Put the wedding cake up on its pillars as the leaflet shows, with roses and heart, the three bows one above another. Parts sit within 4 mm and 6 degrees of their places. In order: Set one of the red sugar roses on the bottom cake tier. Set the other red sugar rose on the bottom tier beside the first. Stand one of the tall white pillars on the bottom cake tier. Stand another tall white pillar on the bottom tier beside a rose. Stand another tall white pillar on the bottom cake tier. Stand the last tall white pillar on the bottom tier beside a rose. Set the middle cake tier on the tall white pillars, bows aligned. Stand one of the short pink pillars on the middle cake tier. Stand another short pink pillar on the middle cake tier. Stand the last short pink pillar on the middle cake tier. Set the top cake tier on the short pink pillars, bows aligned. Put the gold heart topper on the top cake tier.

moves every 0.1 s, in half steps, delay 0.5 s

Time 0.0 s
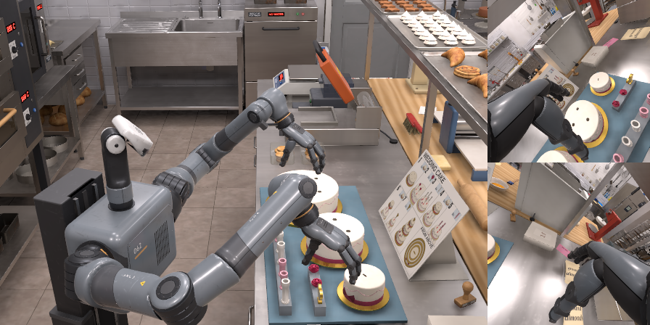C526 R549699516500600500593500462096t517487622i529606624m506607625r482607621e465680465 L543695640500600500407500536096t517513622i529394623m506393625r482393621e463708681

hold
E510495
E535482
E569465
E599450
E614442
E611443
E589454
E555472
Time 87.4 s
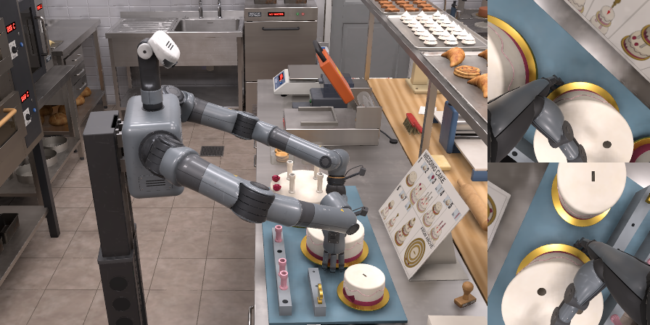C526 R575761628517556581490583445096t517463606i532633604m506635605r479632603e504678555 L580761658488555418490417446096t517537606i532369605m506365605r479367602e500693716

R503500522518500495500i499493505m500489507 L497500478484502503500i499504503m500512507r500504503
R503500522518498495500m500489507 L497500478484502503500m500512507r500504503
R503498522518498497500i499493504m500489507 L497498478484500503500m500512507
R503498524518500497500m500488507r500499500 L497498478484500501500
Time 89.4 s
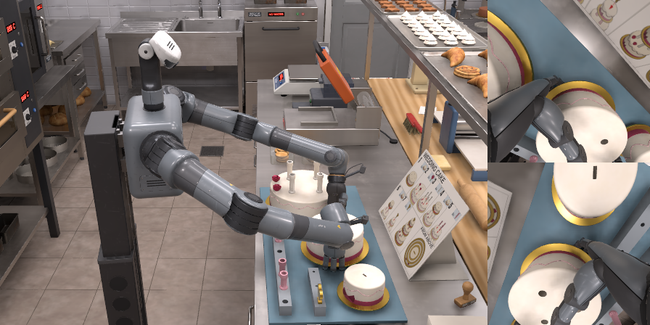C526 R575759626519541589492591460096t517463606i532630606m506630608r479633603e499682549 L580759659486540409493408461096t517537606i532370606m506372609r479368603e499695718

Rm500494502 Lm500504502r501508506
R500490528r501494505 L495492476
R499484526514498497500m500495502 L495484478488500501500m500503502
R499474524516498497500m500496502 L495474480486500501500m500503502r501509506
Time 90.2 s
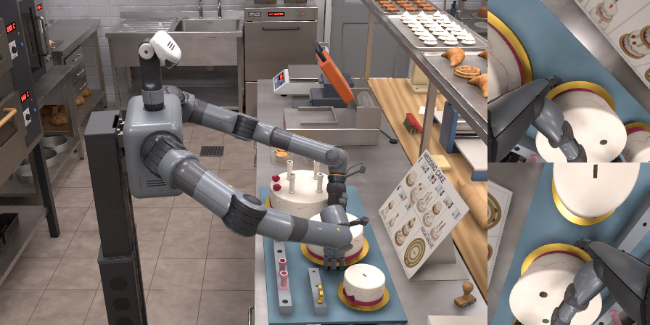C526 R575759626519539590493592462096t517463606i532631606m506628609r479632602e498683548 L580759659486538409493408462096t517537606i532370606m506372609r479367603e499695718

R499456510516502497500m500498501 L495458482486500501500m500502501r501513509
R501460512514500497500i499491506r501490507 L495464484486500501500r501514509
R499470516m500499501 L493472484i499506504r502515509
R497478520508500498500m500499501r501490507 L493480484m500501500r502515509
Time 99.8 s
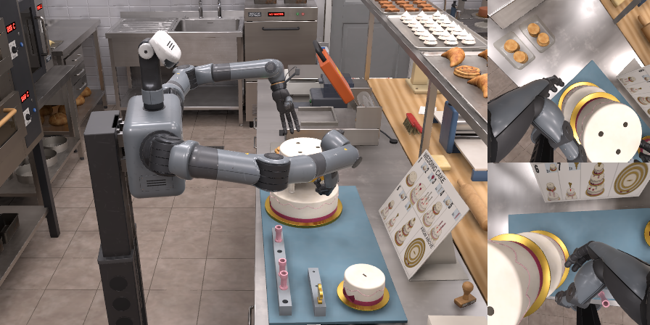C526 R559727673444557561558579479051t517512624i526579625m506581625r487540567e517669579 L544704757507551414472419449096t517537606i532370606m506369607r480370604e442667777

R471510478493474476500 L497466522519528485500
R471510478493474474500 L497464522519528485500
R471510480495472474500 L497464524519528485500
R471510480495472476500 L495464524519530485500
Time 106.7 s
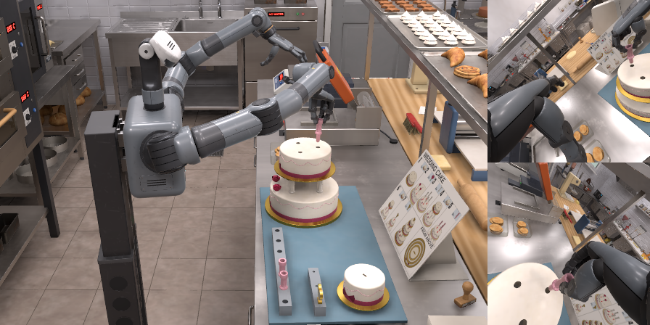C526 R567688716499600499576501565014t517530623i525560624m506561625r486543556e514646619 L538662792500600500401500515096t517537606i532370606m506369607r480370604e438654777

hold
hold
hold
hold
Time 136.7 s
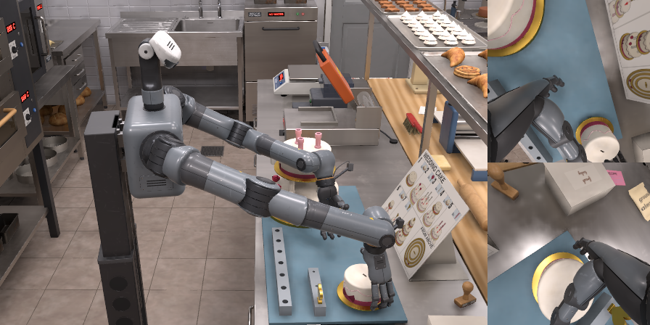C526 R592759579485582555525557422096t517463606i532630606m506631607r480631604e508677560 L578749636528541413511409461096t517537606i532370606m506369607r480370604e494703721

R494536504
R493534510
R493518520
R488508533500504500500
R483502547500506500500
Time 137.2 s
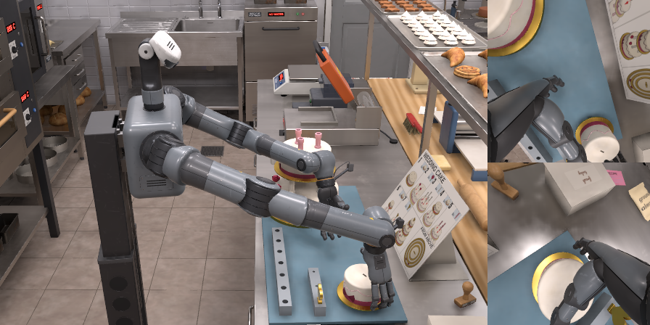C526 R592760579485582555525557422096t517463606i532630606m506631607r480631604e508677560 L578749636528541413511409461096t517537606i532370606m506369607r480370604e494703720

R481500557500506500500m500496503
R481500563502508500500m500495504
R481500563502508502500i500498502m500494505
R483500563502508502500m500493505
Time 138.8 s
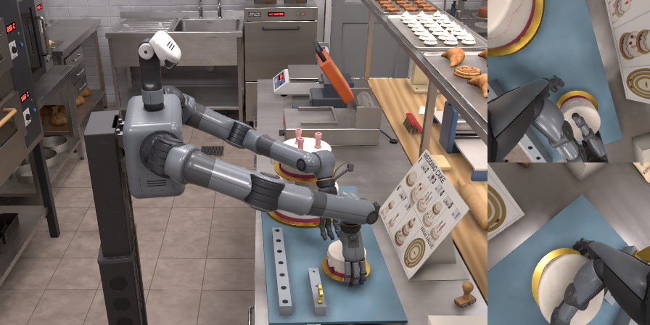C526 R582766614495582556512557418096t517463606i532629607m506631608r479631604e511677566 L578749636528541413511409461096t517537606i532370606m506369607r480370604e494703720

R503486480528500505500
R503486478534500506500m500501500
R503484476536502506500m500503499 L500500498
R503484474536502504500m500505498
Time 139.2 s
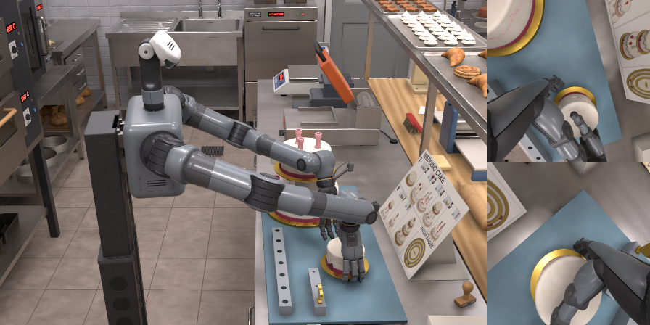C526 R582765616495580560510560421096t517463606i532630606m506628609r479631604e511677566 L578749636528541413511409461096t517537606i532370606m506369607r480370604e494703721

R503484478532500504500
R503488482528500503500
R501490488522500501500
R500494494514500501500 L500500504
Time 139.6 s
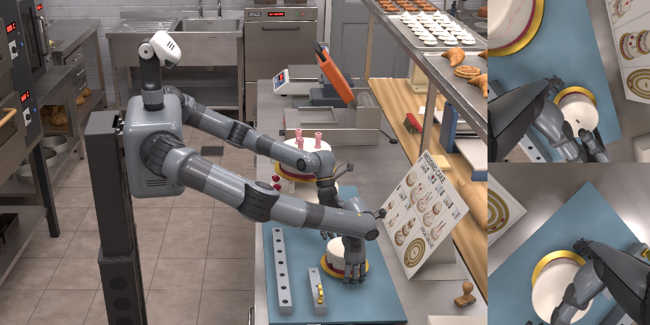C526 R583762612492564576508577436096t517463606i532630606m506626610r479631604e507680560 L578749636528541413511409461096t517537606i532370606m506369607r480370604e494703721

R500498498506500502500
R500500500502500502500
hold
hold
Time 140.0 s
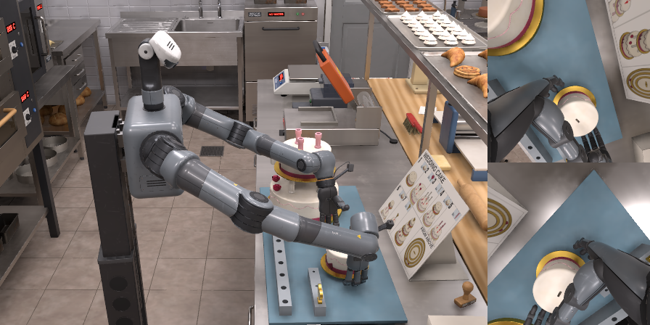C526 R583758608492545589506589455096t517463606i532630606m506631608r479631604e503686556 L578749636528541413511409461096t517537606i532370606m506369607r480370604e494703720

R500498502
hold
hold
R500500504
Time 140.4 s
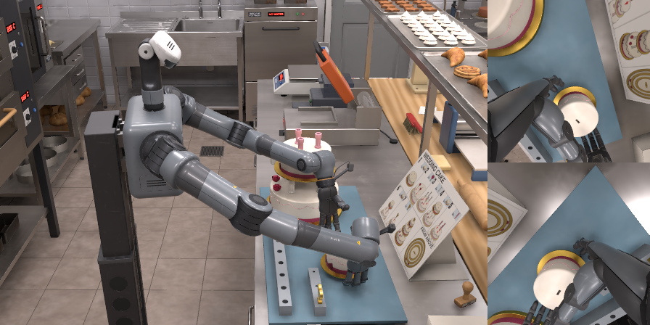C526 R583758607491541591505591460096t517463606i532630606m506631608r479631604e502687556 L578749636528541413511409461096t517537606i532370606m506369607r480370604e494703720

hold
hold
hold
R502500500500492500500 L500514494
R506502502500486500500 L501528490500504500500e503500488
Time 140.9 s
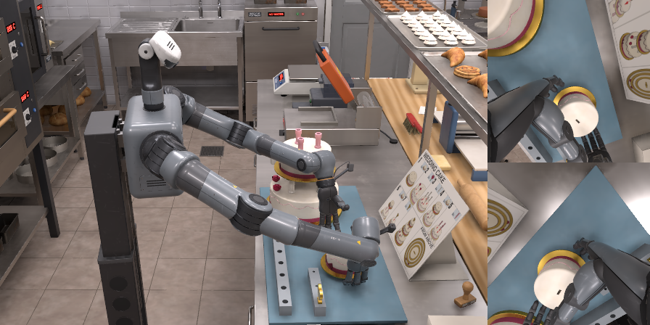C526 R583758607491541591505591459096t517463606i532630606m506631608r479631604e502687556 L578749636528541413511409461096t517537606i532370606m506369607r480370604e494703720

R510506503500484500500 L503538490
R510508503500484500500 L506538492500504500500
R506508506 L504538492
R498510506500496500500 L502530492
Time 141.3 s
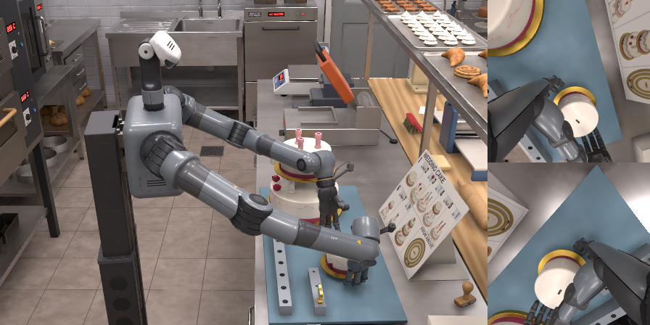C526 R583758608491541591505591459096t517463606i532630606m506631608r479631604e503687556 L578749636528541413511409461096t517537606i532370606m506369607r480370604e494703720

R495508510 L501516486500500500500
R491506519 L503506480
R493506522502500502500 L507504478498500500500
R497504518504500502500 L507504482496500500500
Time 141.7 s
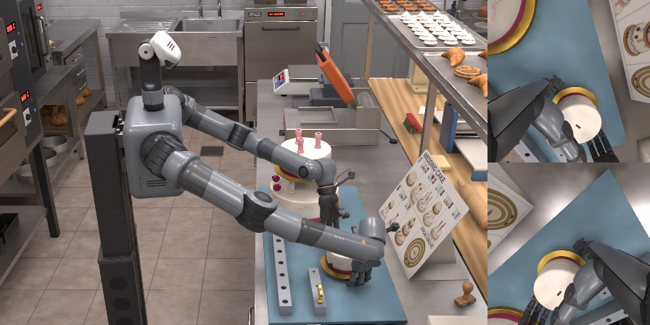C526 R584758608482541590509591460096t517463606i532630606m506631608r479631604e506689563 L579755634526541412510409460096t517537606i532370606m506369607r480370604e494704717

R497504516508500504500 L505502486492500498500m500500501
R497504514510500503500 L503502488490500497500m500501503
R497504514512500503500i500499501 L503502490488500497500
R497504514512500503500m500496504 L503502488486500497500m500503504
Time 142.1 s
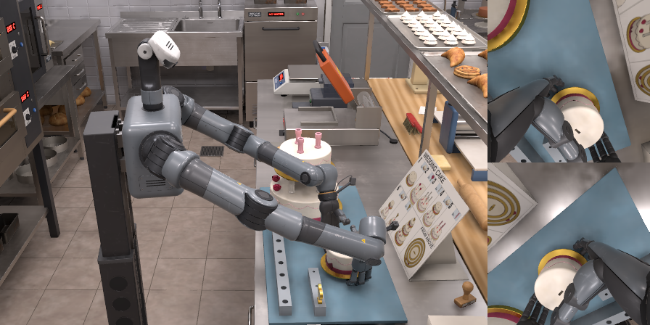C526 R584759610480541589511591460096t517463606i532630606m506631607r479631604e507690565 L579760631525541412510409460096t517537606i532370606m506369607r480370604e495705712

R497504514512498505500i500498502m500495505 L503502488486500497500i500501501m500504505
R497502514514498505500i500497502m500494505 L503500488486500495500
R497502512514500505500m500493506 L503498488484500495500i500502502m500506506
R497500514516500505500m500492506 L503498486484500495500
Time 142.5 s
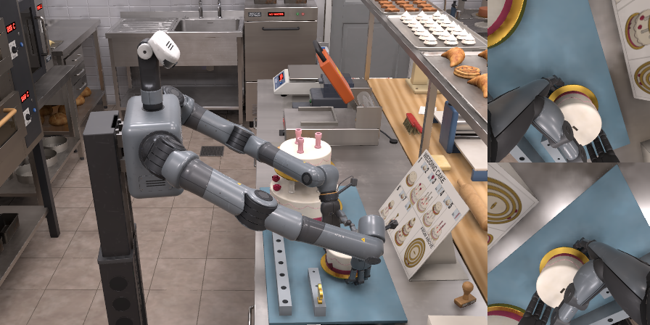C526 R584759611480541589510591461096t517463606i532631605m506634605r479631604e507690564 L580759630525541412510409460096t517537606i532370606m506367605r480370604e495704711

R497498514516500503500i500496502m500491506 L503496486484500495500i500503503m500506505
R497496510514500503500i500497502m500491506 L502492492486500495500m500504503
R497494510514500503500m500491506 L500490494488500495500i500503503m500503502
R497492512512500503500 L500488494488500495500m500503501r500503503
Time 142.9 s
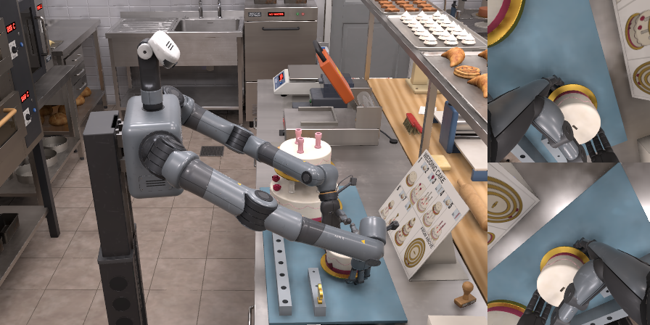C526 R584758611479537590510593464096t517463606i532632605m506635604r479631603e507690565 L580759631525538411510407463096t517537606i532369605m506365605r479369604e494705712

R498490506510500503500 L498488498490500497500m500502500r500503503
R498488506510500501500r500498502 L498488496490500499500i500503501r500504503
R496490506m500497501r500497502 L498488494m500501499
Rm500498500 Lr500505503
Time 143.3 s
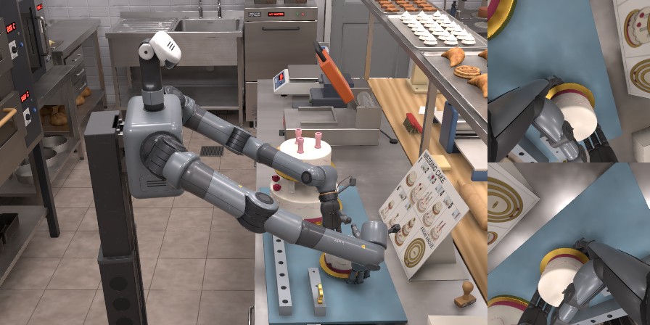C526 R584758611479533592508595468096t517463606i532629606m506634606r479631604e507692566 L580759630526533409509405469096t517537606i532369606m506369609r479367602e493707714

Ri500499501m500499500r500497502 Lm500500499
Rr500497502 Lm500499499
Rm500501500 Li500501501
Lm500498499r500504503
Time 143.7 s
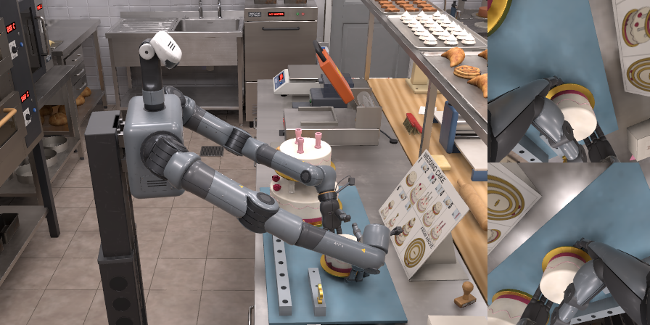C526 R584757612478526594507597475096t517463606i532629606m506628610r479633603e507693568 L580757630526526407507404474096t517537606i532370607m506371609r479367603e492708715

R496490506504500502500m500501499r500497503 L498488494496500498500
R496482506i500498502m500501499 L498480494494500498500
R498476508506500502500 L500472494494500498500
R498472508m500501499r500496503 L500468494494498498500r500505503
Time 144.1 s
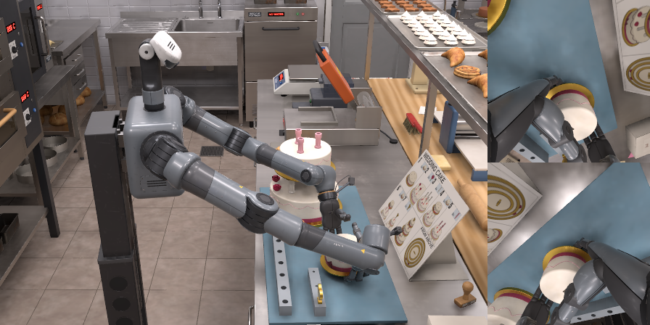C526 R584756611478525594507597476096t517463606i532630606m506628609r479632603e507693567 L580757630526526407506403475096t517537606i532371606m506371608r479369603e492708716

R496472506 L498468494
R496474506506500502500i500496503 L498472494494500498500e503492510
R496482506r500496502 L498478494
R498488508i499495503
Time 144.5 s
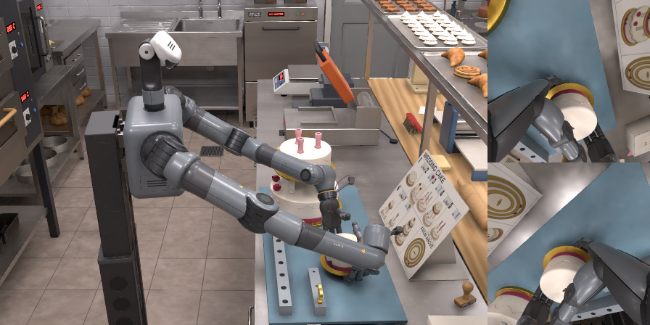C526 R584755611478524594506597476096t517463606i532631606m506630608r479632603e507693567 L580756630526524407506403476096t517537606i532370606m506369607r479369603e491708716

R498492508 Li500503503r500503503
Ri499495503
L500492494
Li499504503r500503502
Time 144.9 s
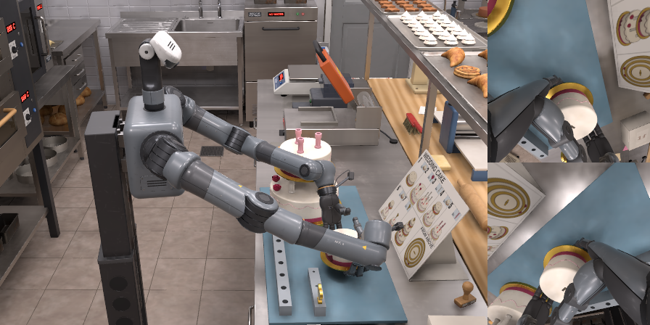C526 R584751611477522595506597478096t517463606i532632605m506631607r479631604e507691565 L580751630527522406506403478096t517537606i532369605m506369607r480370604e492708718

Ri500496503
R496488508r500498502 L500486494i499505503
R496476508e500478496 L500474494r500502502e500484498
R498462508i500496504r500499501e500462498 L498458494e500468498
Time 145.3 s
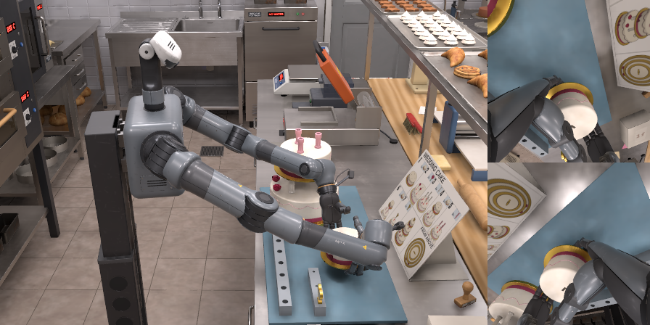C526 R584750611477522595505598479096t517463606i532630606m506631607r480630604e507691565 L580751630527522406506402479096t517537606i532369606m506369607r480370604e492707719

R496448508e500456496 L498446494e500458500
R494446508502500500500e498458494 L496444494e500458500
R496448508e498458496 L498444492e500458498
R496454506e500460500 L500450492e500460498
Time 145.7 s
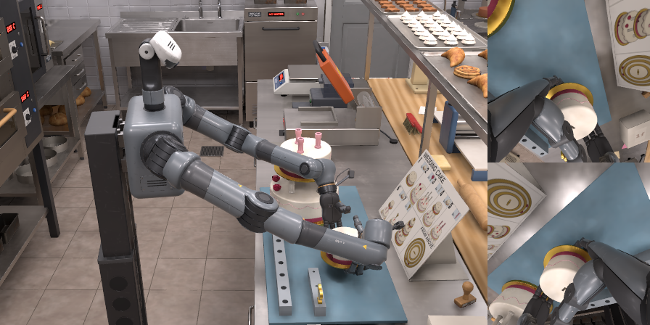C526 R584749611478522595505598479096t517463606i532630606m506631607r480630604e506691565 L580750630527522406506402479096t517537606i532370606m506369607r480370604e492707719

R496456506e500462502 L500454492r500503501e500460498
R496454508e500460502 L500452494i500503502e500460498
R496454508i499495503e500460502 L498452494e500460498
R496454508e500460502 L496452494e500460498
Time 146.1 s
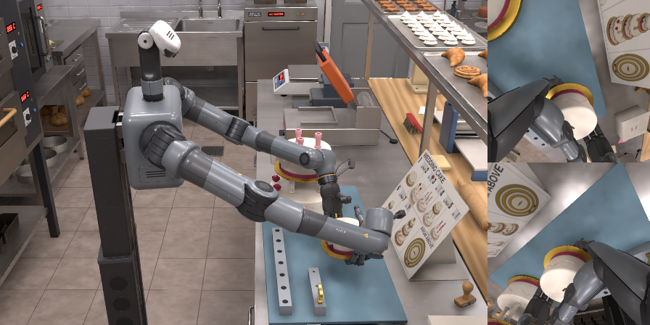C526 R584739611478522595506598479096t517463606i532630606m506631607r479631604e506682564 L580740630527522406506402479096t517537606i532371606m506369607r480369604e492699719

R496456508e500462504 L498452494r500502502e500460498
R496462508e500464506 L498460494e500462496
R496476506e500474508 L498474492i500502502e500470494
Lr500502502
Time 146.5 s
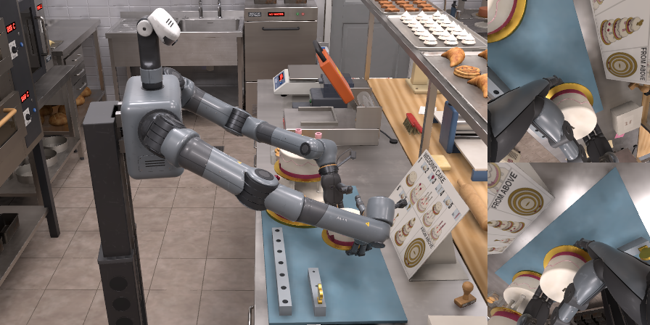C526 R584730611478522595506598479096t517463606i532630606m506631607r479631604e506673563 L580731630527522406506402479096t517537606i532371606m506369607r480370604e492690719

L500492494
hold
hold
R496492508 Li499504503
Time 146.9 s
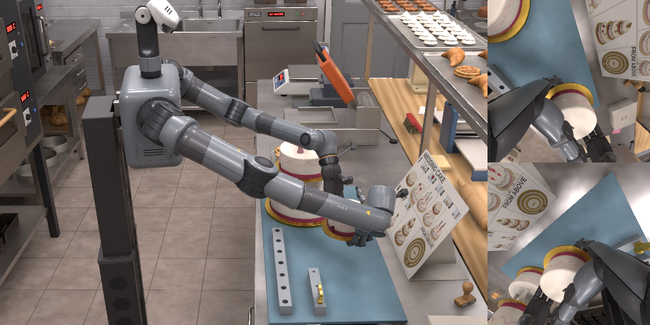C526 R584723611478522595506598479096t517463606i532629607m506631607r480631604e506664564 L580723630527522406506402479096t517537606i532371606m506369607r479369604e492682719

R493484520 L494482506498502498500r500504502
R486468539504502502500 L492466528496504498500
R481452557504506502500i500497502 L487452549496504498500
R476442571504506500500 L483442563496506498500r500503502
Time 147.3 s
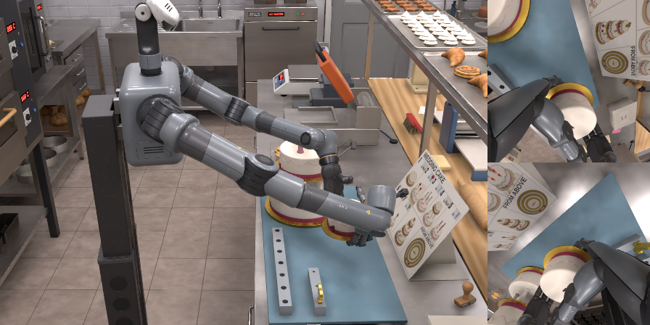C526 R584723611478522595506598479096t517463606i532629607m506631607r480631604e507663564 L580723630527522406506402479096t517537606i532369606m506369607r479368603e492680719

R472438578504506500500 L482438569494508498500
R472438578504506502500 L482438571494508498500r500502502
R476438575506506502500 L482438569496508500500
R476438575506506502500 L482438569496508500500
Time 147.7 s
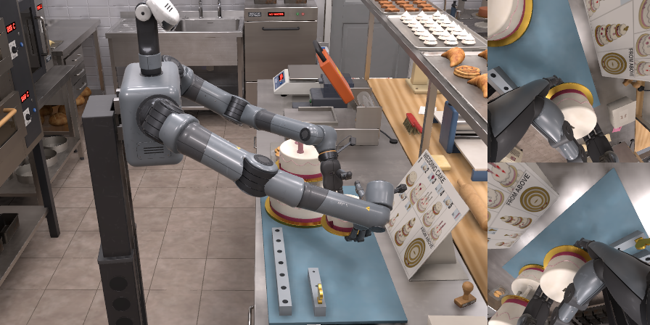C526 R583719615479521596505598480096t517463606i532630606m506631607r480631604e506662562 L579720635525522406505402479096t517537606i532370606m506369607r480370604e491680722

R476440575504506502500 L484436569494508498500
R474438576504506500500 L482438569494508498500
R474436576504508500500 L480438569496508498500e482474545
R474438576504508502500 L482438569496508498500e482470543
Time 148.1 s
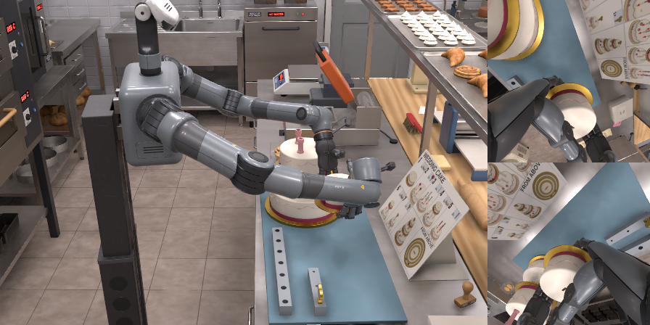C526 R579708630484520597504598480096t517463606i532630606m506631607r479631604e503657556 L576708650521520404504402481096t517537606i532370606m506369607r480369604e487678734

R474438576506506502500 L482438569496508498500
R474438576506506502500 L482440569496508500500
R474438574504506500500 L482438569496508500500
R474440576504506500500i500496503 L482438571496508498500
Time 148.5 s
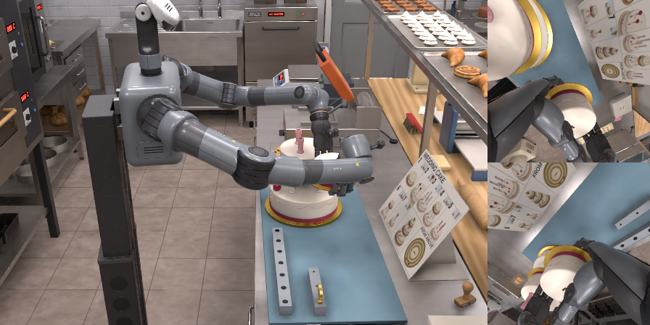C526 R575698643488518598503598482096t517463606i532630606m506631607r479631604e504653555 L573698664517518403503402482096t517537606i532370606m506369607r479369604e483674745

R472446580504508502500 L482446573496510498500
R470454584504508500500 L480456579498510500500
R469464588502508500500e524474543 L478466583498508500500
R469476592502508500500e525476549 L479474585498508500500
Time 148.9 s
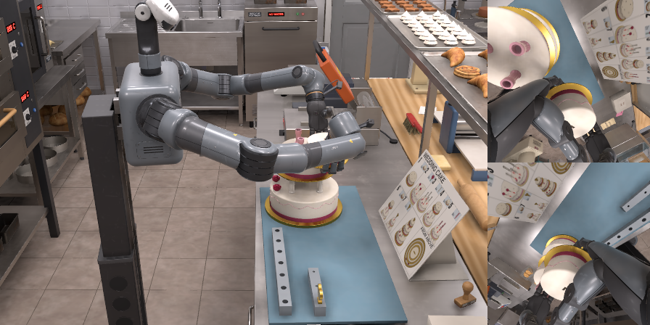C526 R571684660493516598501599484096t517463606i532630606m506631607r479631604e506649557 L569685681512516402502401484096t517537606i532370607m506369607r480369604e479668754

R469482594502508500500 L479482585498510498500
R469484592502508502500i500497502 L479484585498510498500i500502501r500502502
R470492584502508502500 L480494577498510500500
R474508572502508500500i500498502 L483508565500508500500
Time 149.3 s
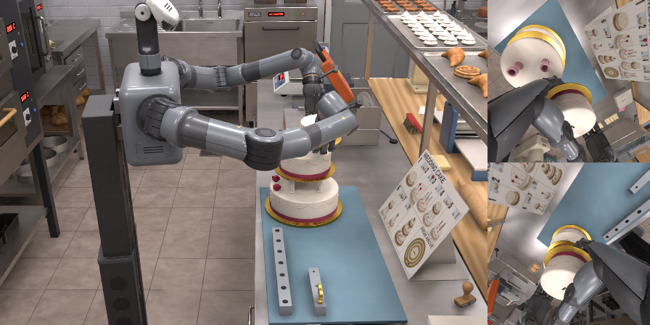C526 R566675677499515599501599485096t517463606i532629607m506631607r480631604e510644563 L565675698506515401501401485096t517537606i532371607m506369607r480370604e475663759

R481522551 L486518545500506500500i500501501
R489524525502502500500 L493522518
R494520506 L496518500
R498510500 L498510492
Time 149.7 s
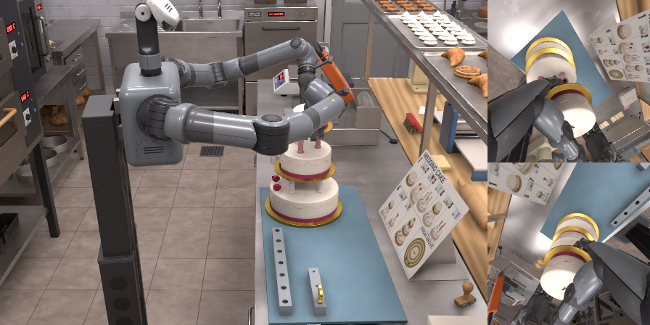C526 R561672696505515599499599486096t517463606i532629607m506631607r480631604e515640574 L561673718500514401500401486096t517537606i532371607m506369607r479369604e471660764

hold
R496496500 L498496496
R496496502 Lr500503502
hold
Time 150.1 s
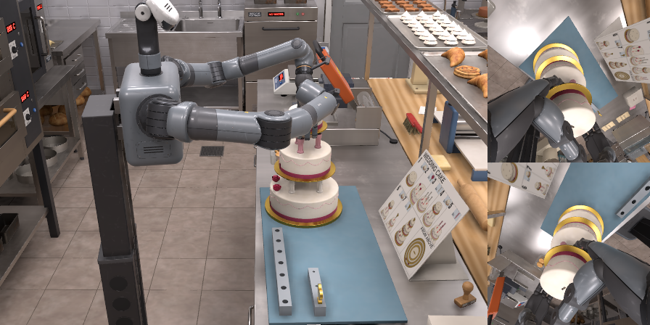C526 R558677705508515599499599485096t517463606i532630606m506631607r480631604e517640582 L559678727497514401500401486096t517537606i532370606m506369607r479369604e470660765

Lr500504502
hold
hold
R500496498502500504500i500496503 L500498492500500502500i500502502
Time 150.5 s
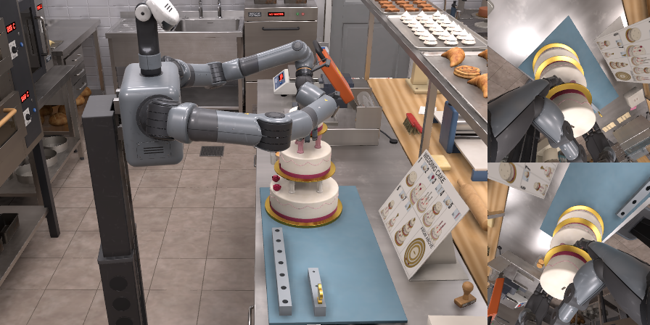C526 R558679705508514599499599486096t517463606i532630606m506631607r480631604e517641582 L559679726497515401500401485096t517537606i532370606m506369607r479369604e469660765

R502500498502500506500 L502500492500500504500
R504504500502500506500 L504502494500500506500r500502501
R504504500502500506500 L504504494
R502506500 L502506494498500502500
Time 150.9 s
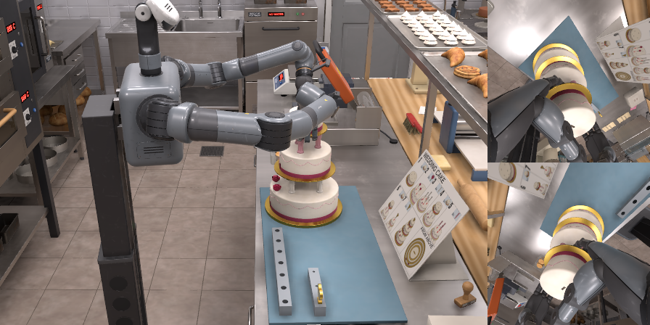C526 R558679705508514599499599486096t517463606i532630606m506631607r480630604e517641582 L559679726497514401500401486096t517537606i532370606m506369607r480370604e469660765

R498508500 L500506494
R496510500 L498508494
R496510500r500499500 L496510494500500500500i500503502
R496510500i500496502 L496510496r500501502
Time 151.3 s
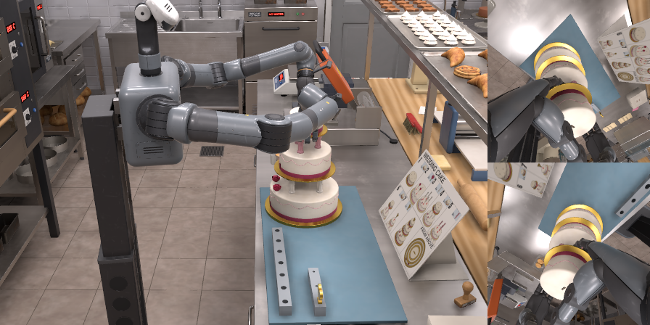C526 R559680705507514599495599486096t517463606i532630606m506631607r480630604e517643582 L560680726496515401503401485096t517537606i532370606m506369607r480370604e471660764

R498510498 L498510498
R498506498
Rr500501500 L498502498
hold
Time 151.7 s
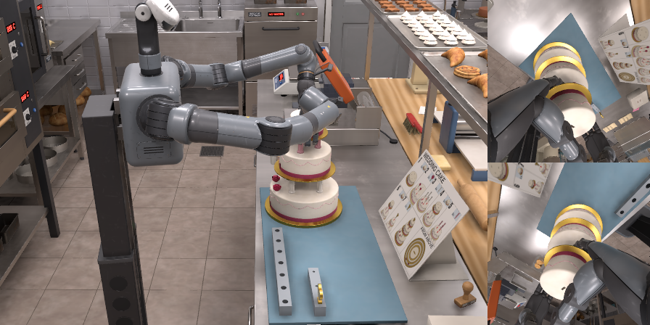C526 R559682704507514599494599486096t517463606i532630606m506631607r480630604e517644583 L561683726496514401504401485096t517537606i532370606m506369607r480370604e472661763

Ri500501500 Li500501500r500500499
Lr500499499
Li500500499
Ri500501500 Li500499499
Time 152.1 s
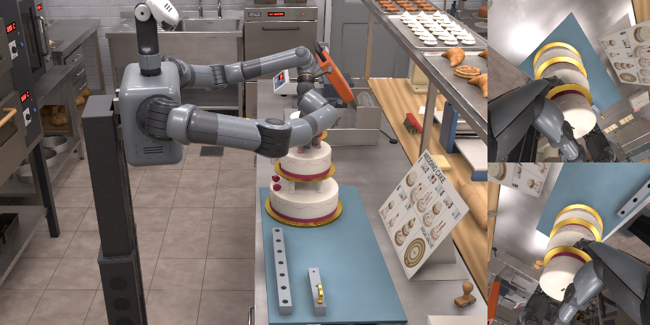C526 R559685704507514599494599487096t517463606i532627608m506631607r480630604e517646582 L560685726496515401504401485096t517537606i532371607m506369607r480370605e471662763

Ri500501499
R500502498 Li500499500
R498502498 Li500499500
hold
R500500498
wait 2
R499504490498500500500 L503504510
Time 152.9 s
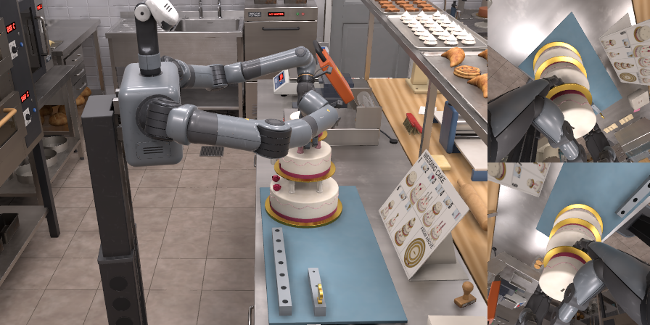C526 R559685704507514599494599487096t517463606i532629607m506631607r479631604e517646582 L560685726496514401504401485096t517537606i532371606m506369607r480370604e471662763

R499508480 L503508520502500500500
R500508468494500500500 L504508528506500500500
R502504458490500499500 L504504534510500499500
R499500452486500499500 L504500530516500497500
R499500452482500501500 L501500520520500497500
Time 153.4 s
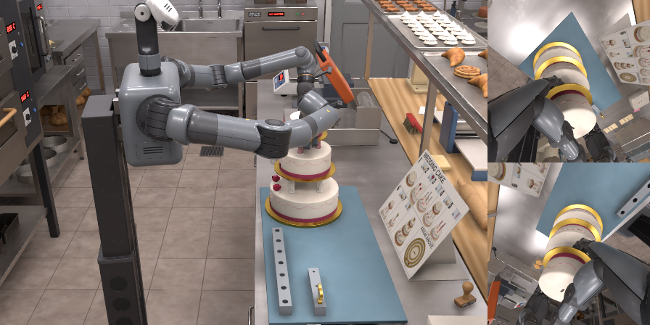C526 R559685704507514599494599487096t517463606i532629606m506631607r479631604e517646582 L560685726496514401504401485096t517537606i532370606m506369607r480370604e471662763

R500500462482500501500 L501498512518500497500
R501500474486498499500 L500500508512500499500
R501498488 L500500504506500500500
R502500496498500500500
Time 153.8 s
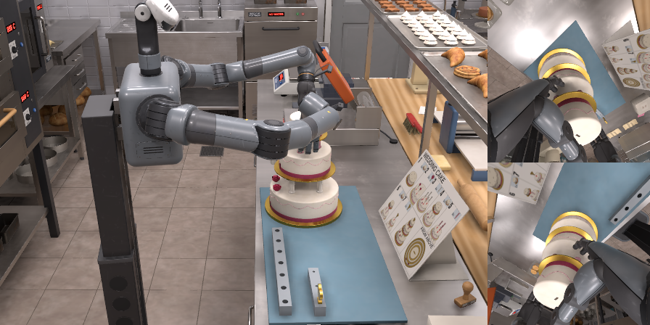C526 R559687696507519598495598481096t517463606i532629606m506631607r479631604e516645578 L561687732496520402504402480096t517537606i532370606m506369607r480370604e472661762

hold
hold
hold
Rt500502502i500498503m500499501r500498501
